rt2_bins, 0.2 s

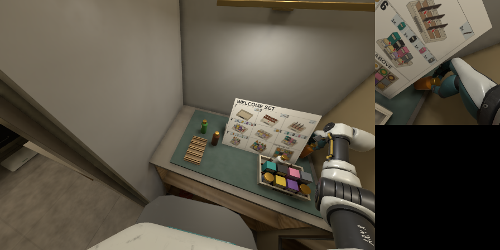R 569 -594 124, -1 -18 -98, 100 -2 0, 18, tips 15 29 124, 24 62 126, 6 62 125, -10 41 58, -21 40 53. Base. Camera 70 9 718, 65 13 -75, 20 -98 0

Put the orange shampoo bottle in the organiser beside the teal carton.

0 128 127 141 128 128 128 247 128 128 128 128 128 128 128 127 128 128 128 128 128 128 128 128 128 128
